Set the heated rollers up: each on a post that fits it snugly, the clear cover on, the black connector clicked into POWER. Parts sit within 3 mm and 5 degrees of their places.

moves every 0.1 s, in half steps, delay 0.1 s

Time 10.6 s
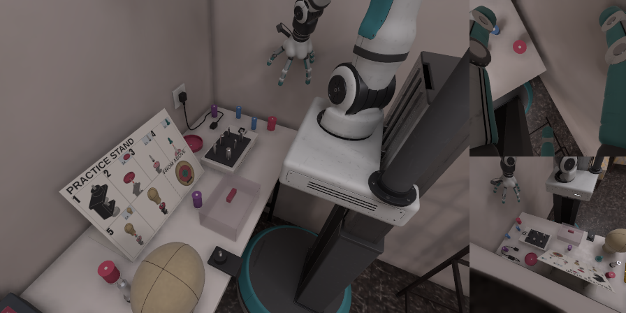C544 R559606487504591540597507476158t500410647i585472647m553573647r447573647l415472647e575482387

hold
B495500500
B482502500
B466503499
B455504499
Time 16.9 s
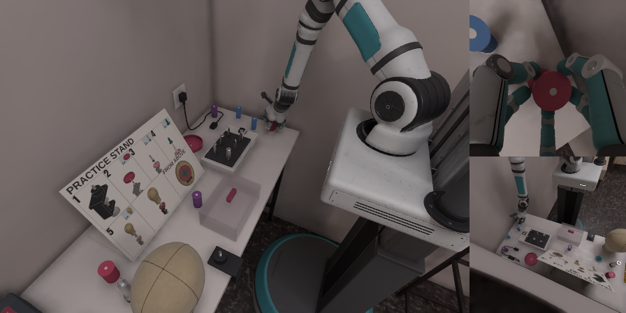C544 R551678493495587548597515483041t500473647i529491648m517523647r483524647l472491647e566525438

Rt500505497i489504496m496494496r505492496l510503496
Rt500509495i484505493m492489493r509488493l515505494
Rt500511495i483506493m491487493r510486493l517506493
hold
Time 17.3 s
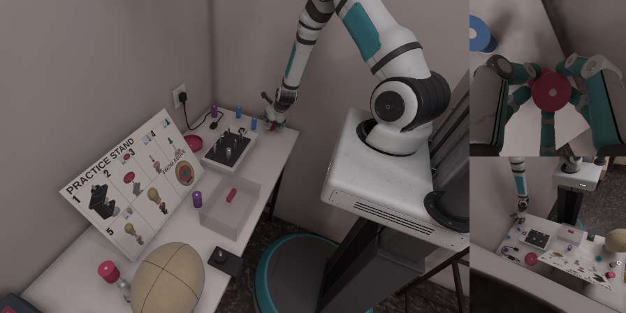C544 R551678493495587548597515483038t500474646i527491647m516522646r483523646l473491646e566525438

Rr509486493l515506493
R502496499
R500476497
R496452495501498502500
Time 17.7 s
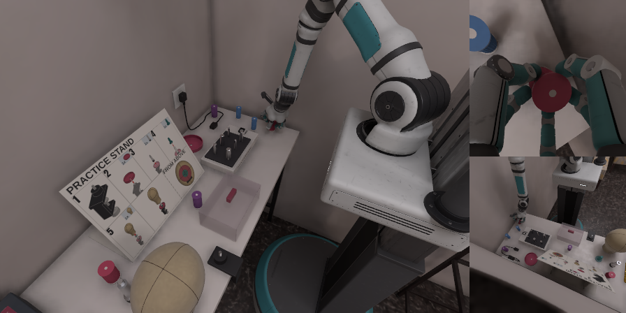C544 R551678493495587548597515483037t500475646i527491646m516522646r484523646l474491646e566525438

R485430487500494500500
R471422475499488498500
R450432460497480500500
R437450450496474498500
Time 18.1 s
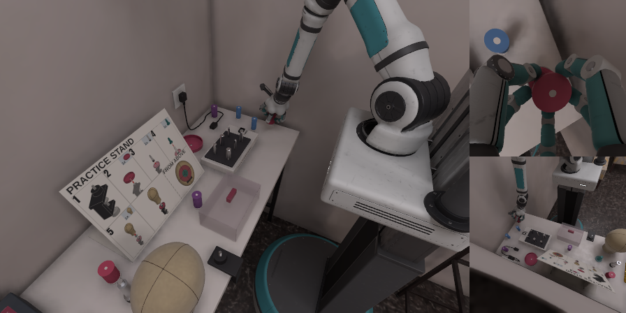C544 R547665490493588548598515487037t500475646i527491646m516522646r484523646l474491646e567514430

R429462446496470498500
R425466444494468499500
R426468443493468500500
R429468446494468502500
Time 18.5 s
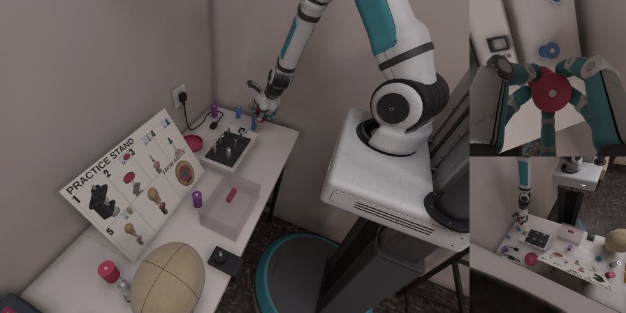C544 R531656479484589543599513508037t500475646i527491646m516522646r484523646l474491646e564506419

R443474458494474502500
R459480469494480502500
R466482475497484502500
R466484475497484502500
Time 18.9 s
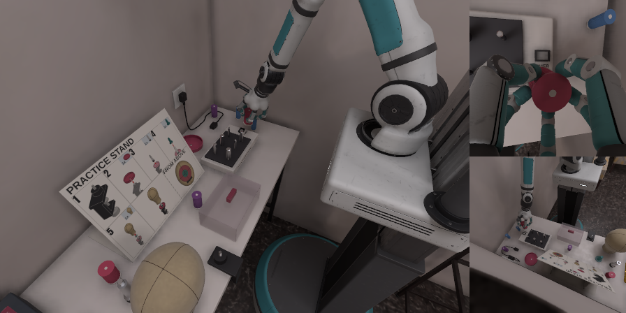C544 R518651469476591535595515527037t500475646i527491646m516522646r484523646l474491646e562502413

R455480467497480500500
R438472454499474498500i486506494r508485493
R426470446500472497500
R425474444501472494500
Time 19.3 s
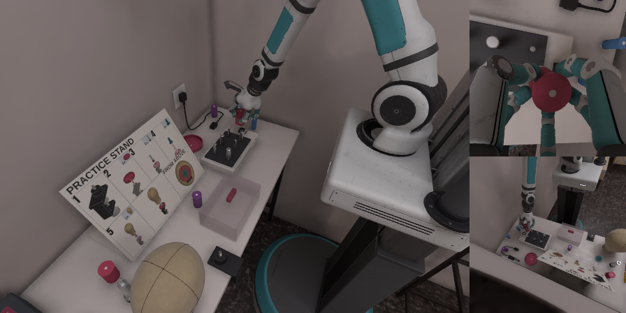C544 R508647462472591530590515541037t500475646i527491646m515522646r484523647l474491646e561500408

R435490451501478494500
R449514463500484497500
R469530476500490500500
R488532487500494500500
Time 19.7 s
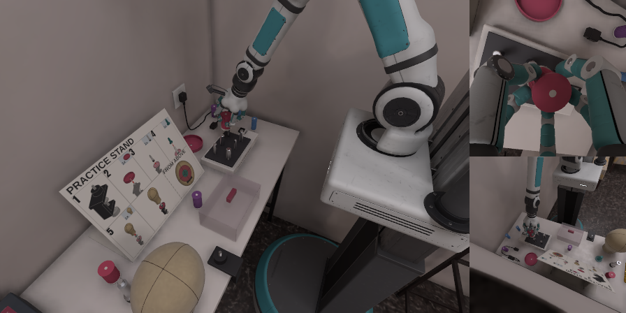C544 R494645452470592525582512556037t500475646i527492646m515522646r484523647l474491646e555501403

R499522496
Rr509485492l515507493
hold
hold
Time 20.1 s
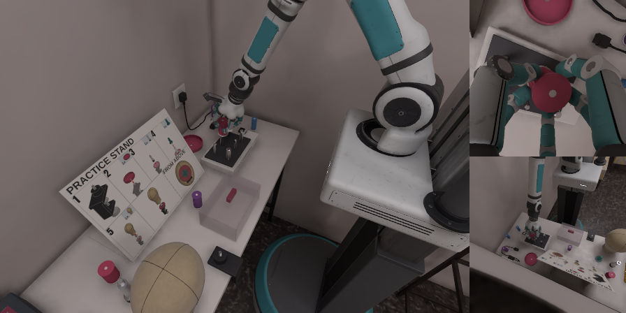C544 R492650450469592524580512558037t500475646i527492646m515522646r484523647l474491646e552504404

R502498499
R502500499
R500504500502500503500
R500506500504500505500
R500504500
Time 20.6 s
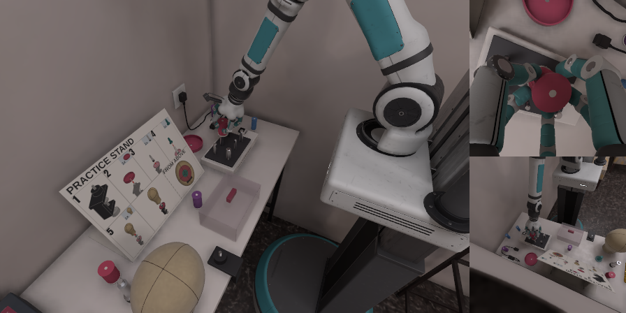C544 R492651450468592524580512558037t500475646i527492646m515522646r484523647l474491646e551504405

R501504502502500503500
R501508502
R503510500
R502508499i486505494l514508493
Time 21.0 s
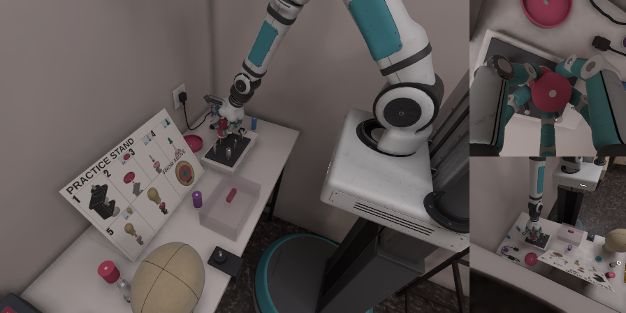C544 R492653450466591526580513559037t500475646i527492646m515522646r484523647l474491647e550506405

R502508499
R503510500
R503510500
R503508500
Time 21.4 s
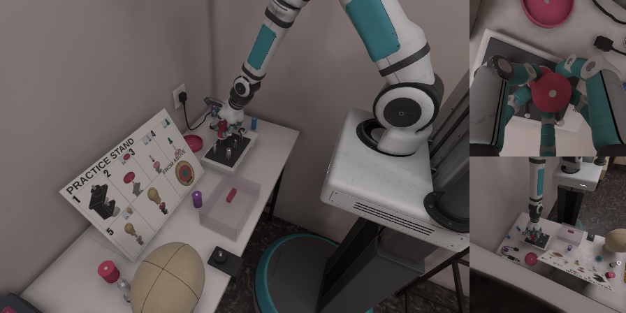C544 R492655450466591526580513559037t500475646i527491646m515522646r484523647l474492646e549507406

R502508499
R502508499
R503508500
R503508500
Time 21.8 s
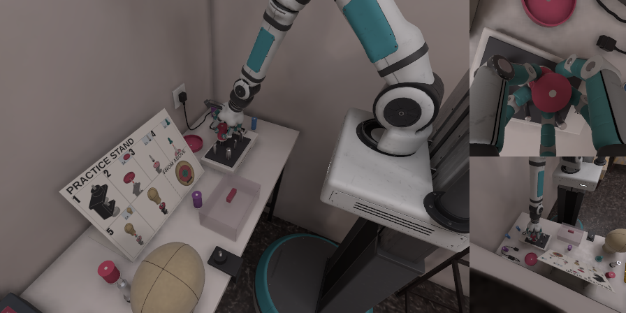C544 R492657450466591526580513559037t500475646i527491646m516522646r484523647l474492646e548509407

R503510500
R502510499
R502508499
R503508500
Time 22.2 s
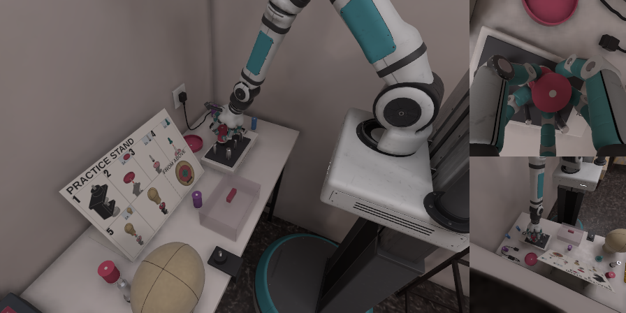C544 R492660450466591526580513559037t500475646i527491646m516522646r484523647l474492646e547510408

R503508500
R503508500
R502510499
R502510499
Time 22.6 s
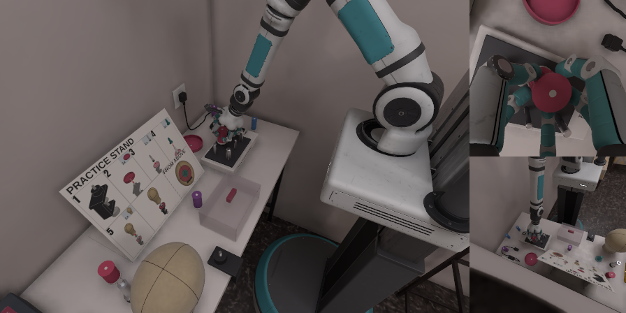C544 R492662450466591526580513559037t500475646i527491646m516522646r484523647l474492646e545512409

R503508500
R503508500
R503508500
R502510499
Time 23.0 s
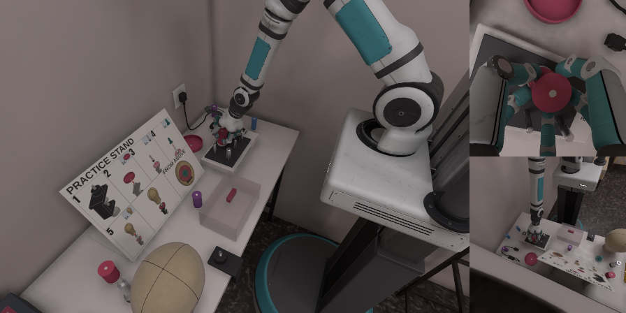C544 R492664450466591526580513559037t500475646i527491646m516522646r484523647l474492646e544514410

R502510499
R503508500
R503504500r508484492l515507493
hold
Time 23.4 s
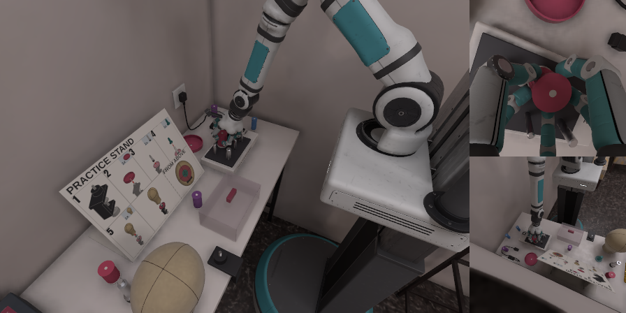C544 R492667450466591526580513559037t500475646i527491646m516522646r484523647l474492646e543515411

hold
Rt500507497i490504496m494491495r506488494l511505495
Rt500502499i497501499m498497499r502497499l503502499
Rt500499500i501500500m500501500r500501500l499500500
R502498499
Rt500499500m500501500r499500500l499500500
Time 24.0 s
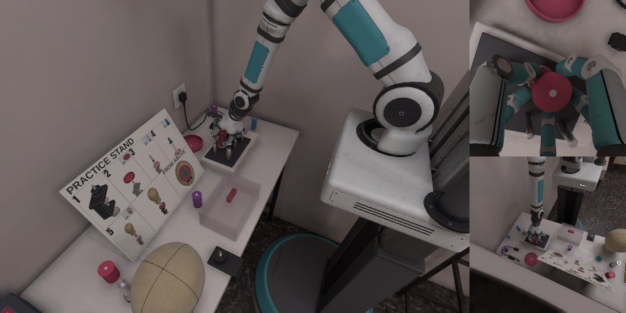C544 R492667450466591526580513559039t500474646i528491647m516522646r484524647l473491647e543516411

R503494500i500500499r499500500l499500500
R503482500t500497500i503499500m502502500r498502500l497499500
R503466500t500493500i507498500m504506500r495505500l493498500
R503444500500502500500t500491500i508497500m505506500r495506500l493498500
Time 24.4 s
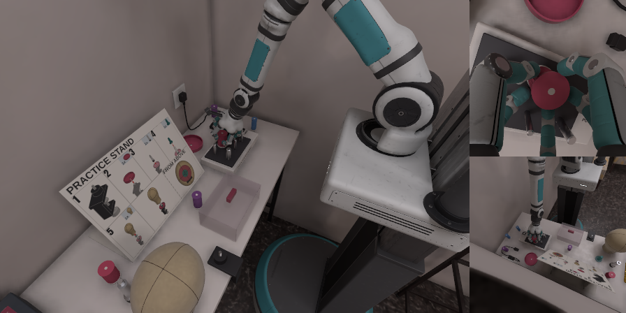C544 R492664450466591526580513559044t500471646i530490647m517524646r482526647l470490647e544514410

R506430508500506500500i504499500r497504500
R512434536500514503500
R524450567498524507500m501501500
R531480590498530507500
